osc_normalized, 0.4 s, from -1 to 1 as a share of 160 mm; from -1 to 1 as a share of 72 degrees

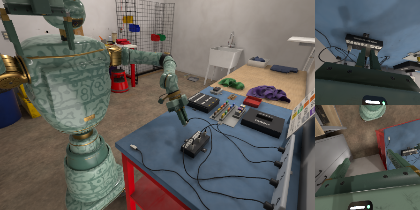R 379 -160 455, -1 0 -100, 0 100 0, 110. L 574 276 99, 55 1 -84, 0 100 1, 14. Camera 882 -292 530, -57 66 -48, 74 67 4

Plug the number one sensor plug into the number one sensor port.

[0.000, 0.000, 0.000, 0.000, 0.000, 0.000, -1.00, 0.346, -0.200, -0.081, -0.005, -0.236, 0.011, 1.00]
